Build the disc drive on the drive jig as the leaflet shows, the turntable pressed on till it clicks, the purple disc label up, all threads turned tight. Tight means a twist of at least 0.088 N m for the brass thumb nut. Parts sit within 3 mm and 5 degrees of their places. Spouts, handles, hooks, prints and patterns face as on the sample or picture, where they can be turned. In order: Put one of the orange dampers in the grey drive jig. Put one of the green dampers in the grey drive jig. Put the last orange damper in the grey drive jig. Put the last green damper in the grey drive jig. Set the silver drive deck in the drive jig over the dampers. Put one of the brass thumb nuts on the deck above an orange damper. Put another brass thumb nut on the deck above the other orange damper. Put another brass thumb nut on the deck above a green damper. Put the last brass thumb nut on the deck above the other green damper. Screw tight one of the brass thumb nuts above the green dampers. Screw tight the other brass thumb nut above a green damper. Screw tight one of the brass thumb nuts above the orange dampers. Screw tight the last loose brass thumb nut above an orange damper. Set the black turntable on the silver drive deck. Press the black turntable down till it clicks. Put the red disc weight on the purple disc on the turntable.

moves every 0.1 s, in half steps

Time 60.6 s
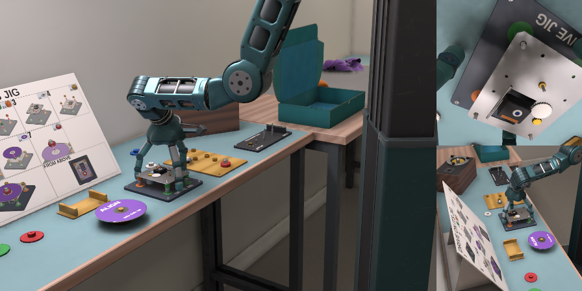C519 R460633569499600500442500419136t500432657i570540653m430540653e510563529

Rt500483495
hold
Rt500498500
hold
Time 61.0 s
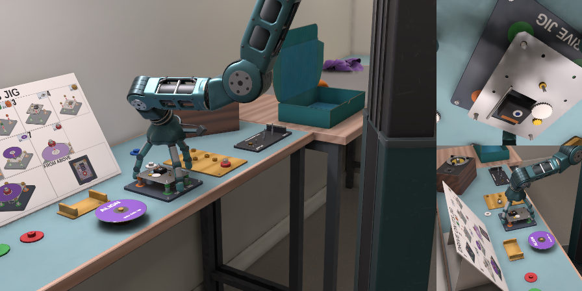C519 R460633569499600500442500419148t500415652i573542653m427542653e510563529

R500498500
R500490500
R500482500
R500470500
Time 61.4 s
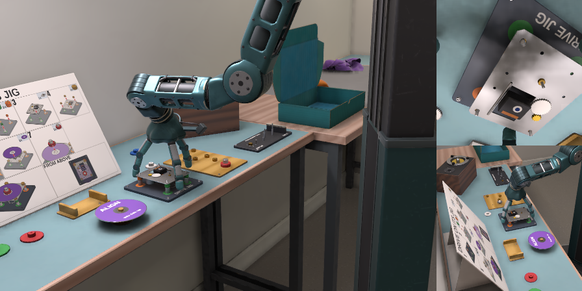C519 R460631570499600500442500419148t500416653i573542653m427542653e510563529

R502460501
R500462500
R500474500
R500486500
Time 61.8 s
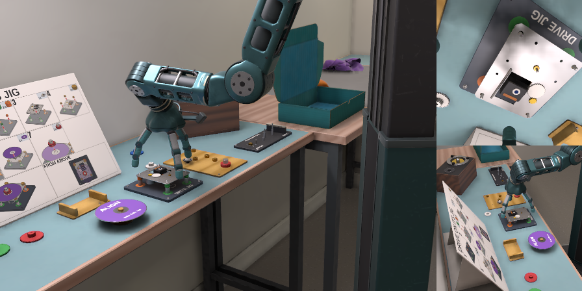C519 R460624570499600500442500419148t500416653i573542653m427542653e511563529

hold
hold
hold
R501486503502500501500t500505500i495497500m505497500
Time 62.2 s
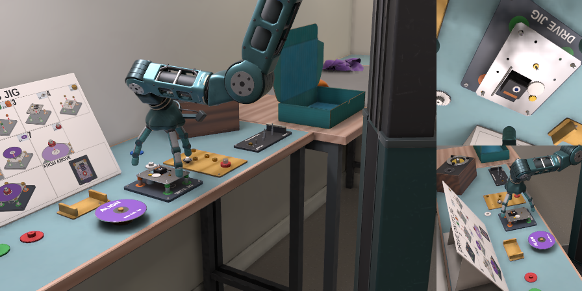C519 R460623570499600500442500419148t500416653i573542653m427542653e511563529

R503472508504498502500t500511500i491495500m509495500
R509468519509496504500t500511499i490494499m510494499
R512472532513494506500t500509499i491495499m509495499
R514478537514494508500t500506500i490494500m510494500
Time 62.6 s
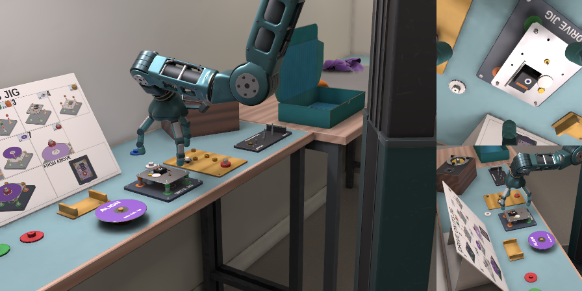C519 R461617573496600506444503417125t500428653i561535652m439535652e514564528

R516484539516494509500t500505500i489494500m511494500
R516490539517492507500t500505500i489494500m511494500
R516494539517492507500t500507500i490494500m510494500
R516496539517492507500t500508500i489494500m511494500
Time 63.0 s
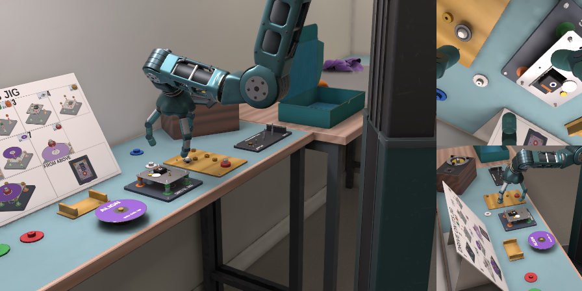C519 R465615583489598517448509415098t500437653i547527652m453527652e519566527

R518498543517492507500t500509500i489494500m511494500
R519500547517492507500t500509500i490494495m510494495
R519504547515492506500t500509500i490494490m510494490
R520506550514490504500t500509500i489494485m511494485
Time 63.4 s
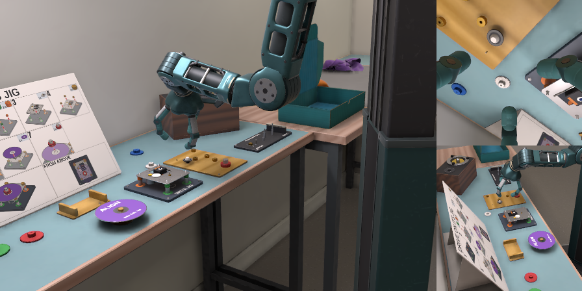C519 R468615593483595527453516413068t500449653i533519645m467519645e524567526

R520508550514490504500t500511497i490494489m510494489
R518510549512492503500t500512492i491495494m509495494
R518514549510492502500t500512488i491495498m509495498
R518516549507492499500t500512487i495497499m505497499
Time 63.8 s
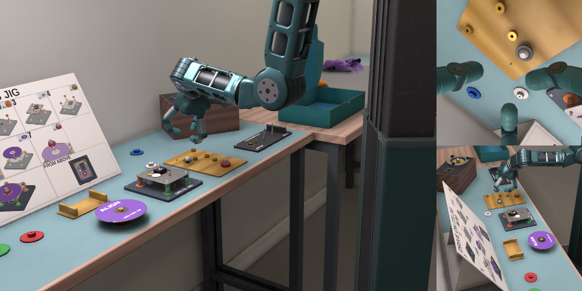C519 R472617603480593532458522412041t500464643i522512637m478512637e527567527

R516518548503492497500t500511492i495497500m505497500
R513520549500492496500t500508496i496498500m504498500
R510522548494492493500t500506499
R507522544491492492500t500505499
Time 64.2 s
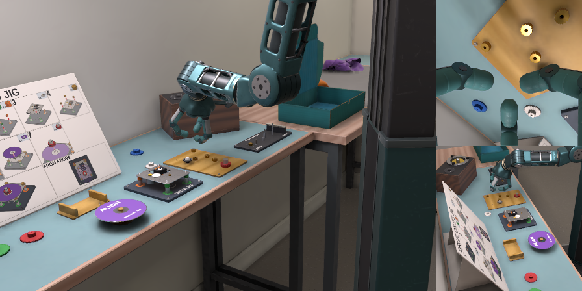C519 R474622613482594529464521409027t500475637i517510636m483510636e525566531

R504520541487494490500t500505500
R502520536487496490500t500503499i499499499m501499499
R500520530485496489500t500503499i496498498m504498498
R500520526485496489500t500500499i499500500m501500500
